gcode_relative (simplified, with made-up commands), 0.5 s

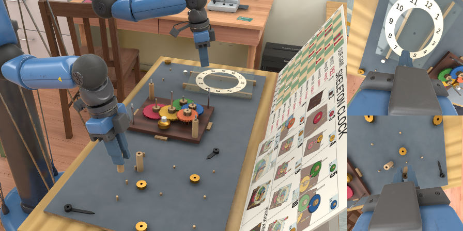R 481 -336 90, 26 -4 -97, -14 -99 0, 16. L 546 216 90, 18 0 -98, 33 -94 6, 0. Base. Camera 822 -965 685, -26 79 -56, 95 31 0

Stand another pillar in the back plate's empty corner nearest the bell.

T1 G91 G1 X-27.7 Y98.6 Z38.9 A-0.1 B0.3 C7.5 S0.4
